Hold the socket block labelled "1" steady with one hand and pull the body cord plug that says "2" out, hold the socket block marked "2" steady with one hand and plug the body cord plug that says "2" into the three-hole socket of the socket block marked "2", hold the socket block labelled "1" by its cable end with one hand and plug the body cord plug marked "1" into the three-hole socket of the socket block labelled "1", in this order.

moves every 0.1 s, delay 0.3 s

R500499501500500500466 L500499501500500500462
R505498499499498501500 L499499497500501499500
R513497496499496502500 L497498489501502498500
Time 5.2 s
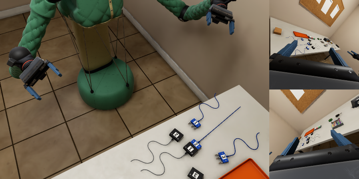C552 R414662384570507429434543439110e318747491 L597656462480507402407468517110e591731612

R524497491498492503500 L494498479501504497500
R535497487497489505500 L492499471502506496500
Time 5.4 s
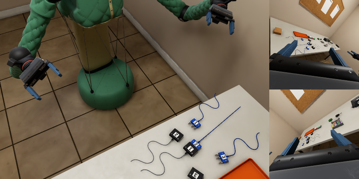C552 R414662384570507429434543439102e318747491 L597656462480507402407468517107e591731612

R543496484496486506500 L491499465503508495500
R547495483496484507500 L490499461503509494500
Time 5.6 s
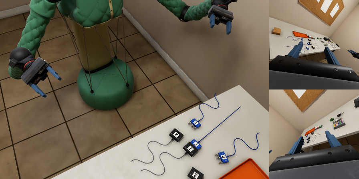C552 R418662383573508432435541436076e317745489 L596655459478508403407470519072e592730610

R549495483495483508500 L489499459503509494500
R551495482495483508500 L489499458503509494500
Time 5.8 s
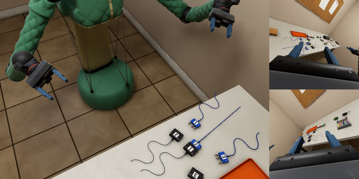C552 R426662379578509439440537429076e317741482 L594656452473511404407472523072e593729604

R551496483495483507500 L489499459503509494500e499487450
R551496483495483507500 L490499459503509494500
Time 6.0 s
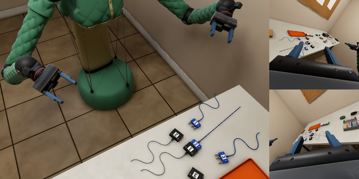C552 R437661375585512448447531421076e317734472 L592656443467514407407476529072e595726595

R551497483495483508500e545482455 L489500459503509494500
R551497483495483508500e553485457 L489501459502509493500
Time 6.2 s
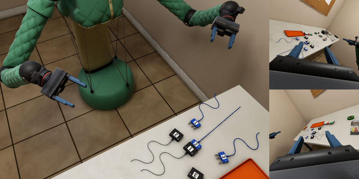C552 R448661371590515458456526414076e319727462 L590656433462518409409479535072e596722586

R550497484495483508500e556485461 L490502460502509493500
R550497485495483508500 L490501460503509494500
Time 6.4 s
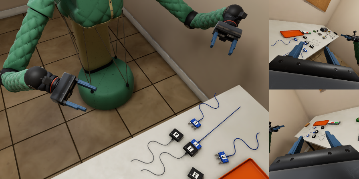C552 R459661366593519469466521408076e325722453 L588656424456522413410482541072e596719575

R551498485495483507500 L489501460503509494500
R550499485496483507500 L489502461503509494500
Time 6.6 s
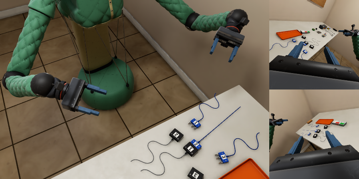C552 R469661362595524480476516404076e335719444 L585657415451526417413486547072e595716565

R550499485496484508500 L489503461503508494500
R550500485495484508500 L489504460503509493500
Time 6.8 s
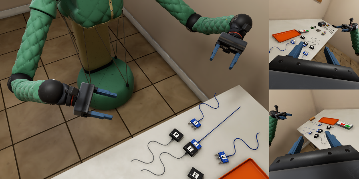C552 R480661358595528492488511401076e347715436 L583658405447530421416489553072e594711556

R550502485495484508500 L488506460503509493500
R550503485495483508500e571465480 L488506460503509494500
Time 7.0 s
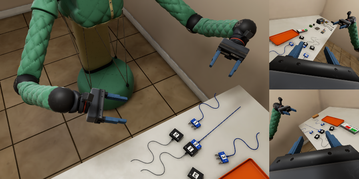C552 R491661354594533503500508400076e358710429 L581659396443534425419491558072e592706547

R550504486495483508500e574461483 L488508460503508494500
R548506487495484508500e573457488 L488509463503508493500
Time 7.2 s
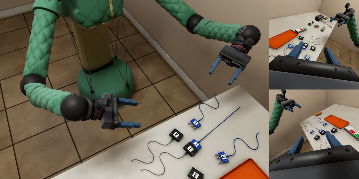C552 R501662351591539513512505401076e371704423 L578661387439538430423494564072e590700538

R548507488495485508500 L487510464503508493500
R546510489495485507500 L487512466502508494500
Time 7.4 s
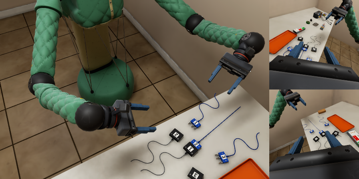C552 R512663347586545523525503403076e385696419 L575662378436543436428495569072e587694528

R542512491495486507500 L487514469502508494500
R535513495495488506500 L489514476502506495500
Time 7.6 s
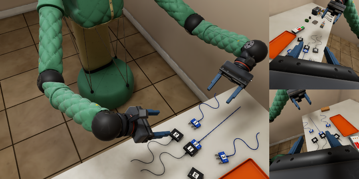C552 R522665344580550532536501407076e398688416 L573665370435547441432497573072e582687520

R529514498496491505500 L490513481502505495500
R523515501497494504500 L491515486
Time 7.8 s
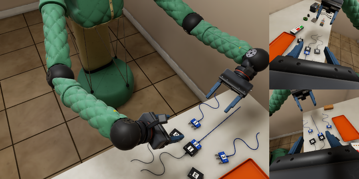C552 R532668341574555539547501412076e412678415 L570668362433551446437499577072e577680512

R520515504 L490513489500501498500
R513515506 L493513494
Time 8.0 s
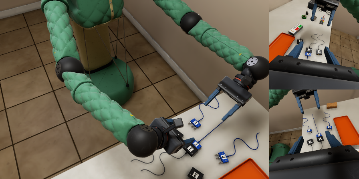C552 R539671339568559544554500416076e425667416 L568672357432554450440499580072e572674505

R507512508 L495508496
R501505507 L497504499500500500500
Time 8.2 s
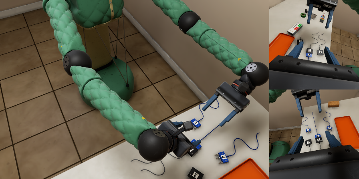C552 R545674339565561546558500419076e435659417 L566675353432555452442500581072e568670501

R499500506500500500500
hold
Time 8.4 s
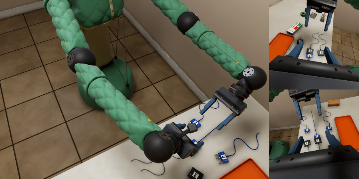C552 R547678339564561546558500418076e439657419 L564678352432556452442500582072e566670499

R498497508 L501497503
hold
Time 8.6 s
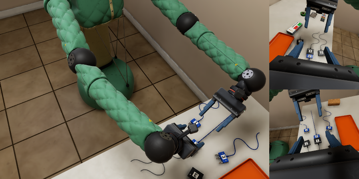C552 R548679339564561546558500418076e440658419 L564679351432556452442500582072e566670499

L499498502
hold
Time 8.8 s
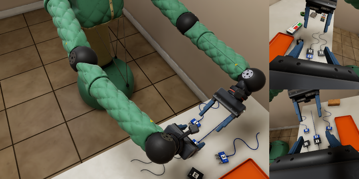C552 R548679339564561546558500419076e441656420 L564679351432556452442500582072e566670499

hold
hold
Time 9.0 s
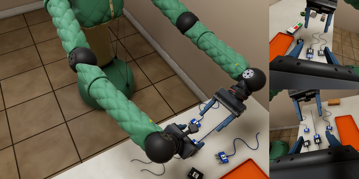C552 R548679339564561546558500418076e440657419 L564679351432556452442500582072e566670499

R497499507 L500499503
R497504507e518491507 L500504503e486494488
R497511507e519497507 L500511502e486501487
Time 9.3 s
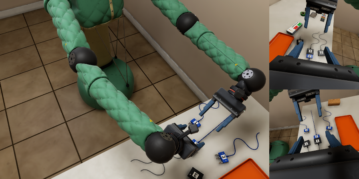C552 R548679339564561546558500418076e440657420 L564679351432556452442500582072e566670499

R498519507e519502507 L499519502e487507488
R497524505e519504507 L500523502e489508489
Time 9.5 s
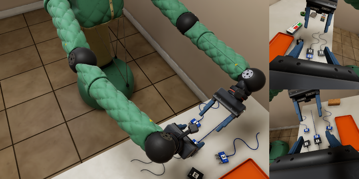C552 R548679339564561546558500418076e440657419 L564679351432556452442500582072e566670499

R497520505e519501507 L500519502e489506490
R498516507e518500506 L500515503e490505489
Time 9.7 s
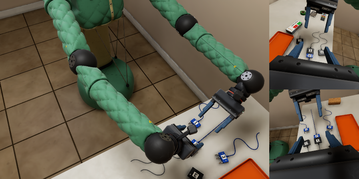C552 R548683340564561546558500419076e440660420 L564683351432556452442500582072e565673498

R498514507e518500506 L500514503e490505489
R497516506e519501506 L500516503e489506489
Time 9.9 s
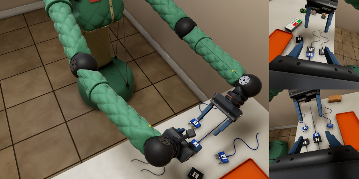C552 R548689339564561546558500418076e440665420 L564689351432556452442500582072e565678498

R498516505e520500507 L499517502e488506489
R498516505e520500507 L499516502e489505489
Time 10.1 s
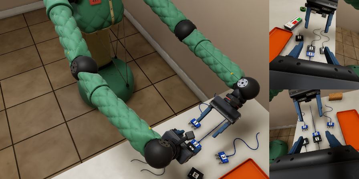C552 R548692340564561546558500419076e440669420 L564692351432556452442500582072e565682499

R498515506e519501506 L500515502e490505489
R498518506e518503506 L500516503e490507489
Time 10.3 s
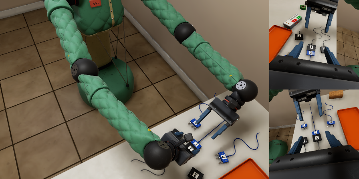C552 R548696340564561546558500418076e439673419 L564696352432556452442500582072e565686499

R497518505e518503506 L500517503e489508489
R497515505e519502507 L500516502e489506489
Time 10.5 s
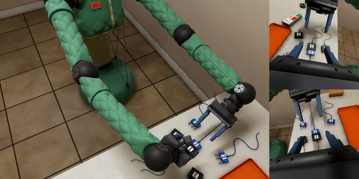C552 R548700340564561546558500418076e440677420 L564700351432556452442500582072e565689498

R498514506e519501506 L499515502e490505490
R499515506e518500506 L499515502e490505490
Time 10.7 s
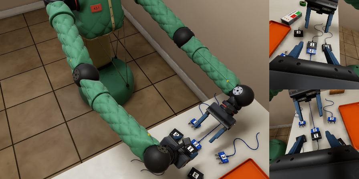C552 R548705340564561546558500418076e440681419 L564704352432556452442500582072e565694498

R498514505e518500506 L500514502e490506490
R498510505e518499506 L500510502e490505489
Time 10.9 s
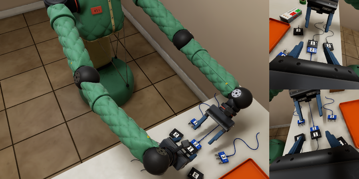C552 R548708340564561546558500418076e440685420 L564708351432556452442500582072e565697498

R498504505e518493506
hold
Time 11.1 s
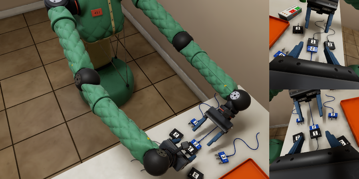C552 R548712340564561546558500418076e440689419 L564712351432556452442500582072e565701498

L499496503
R498499506
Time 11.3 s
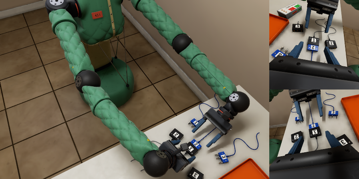C552 R548714340564561546558501418076e440692419 L564714351432556452442500582072e565705498

L500500502
R499500505
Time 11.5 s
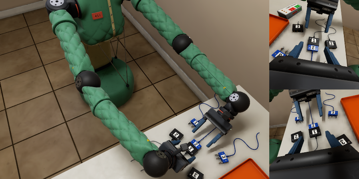C552 R548714340564561546558500418076e440693419 L564713351432556452442500582072e565705498

R501502508 L498502502
R504505511499499500500 L496506502500499500500
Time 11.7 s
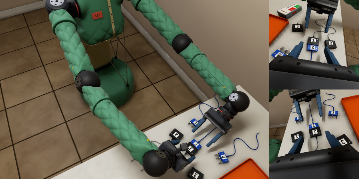C552 R548714340564561546558500418076e440693419 L564714352432556452442500582072e565705498

R506510512499498500500 L494511501500498500500
R508511513 L494513500500498500500
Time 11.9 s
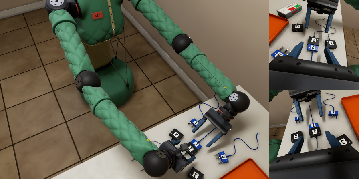C552 R548714340564561546558500418076e440693419 L564714351432556452442500582072e565705498

R507511512500499500500 L494512500
R505509510500500500481 L493509499500500500480
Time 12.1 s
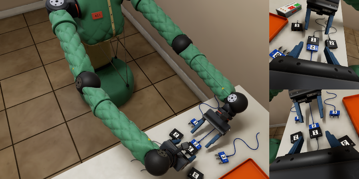C552 R549716342564562546559500419076e440695420 L563716351433556452442500581072e565707498

R503506509500500500500 L495506499
R501505507 L496503500
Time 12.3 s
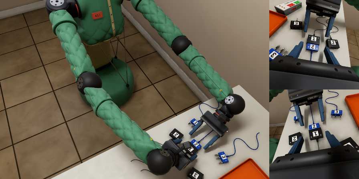C552 R551719344563562547559500420076e441696420 L562719351433556451441500580072e564709499

L498501501
R499500504
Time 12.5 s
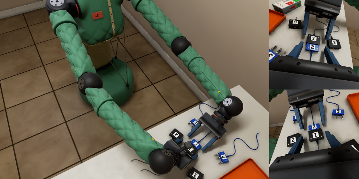C552 R553721345563562547560500420076e441698421 L560722350433556451441500581062e564710499

hold
R498498504500500500460 L500498502500500500460
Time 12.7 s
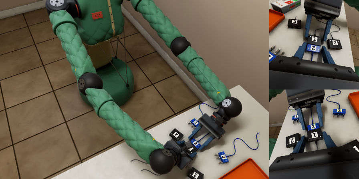C552 R553722345563562547560500420057e442699421 L560722350433556451441500581052e563710498

R498498504500500500460 L500498503500500500460
R498498504500500500490 L500498503500500500490
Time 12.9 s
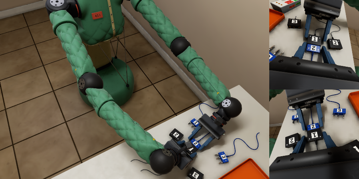C552 R553723345563562547560500420057e442699421 L560723350433556451441500581052e563710498

R498498504500500500490 L500498502500500500490
R498498504500500500490 L500498502500500500490
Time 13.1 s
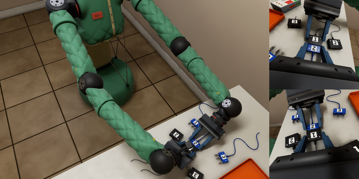C552 R553723345563562547560500420049e442698421 L560723350433556451441500581044e563710498

hold
hold
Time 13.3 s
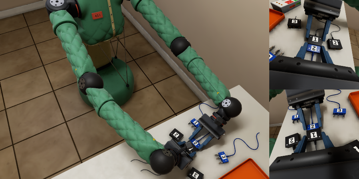C552 R553723345563562547560500420049e442698421 L560723350433556451441500580044e563711498

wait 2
L503498505
L506498507
L509498509
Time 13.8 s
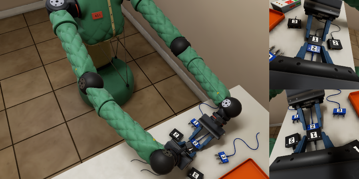C552 R553723345563562547560500420049e442698421 L560723350433556451441500580044e563710498

L511498510
L514498512
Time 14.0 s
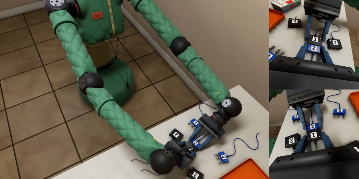C552 R554723346563561548560500420049e443698421 L560723350433556451440500580044e563711499

L515498513
L512498511
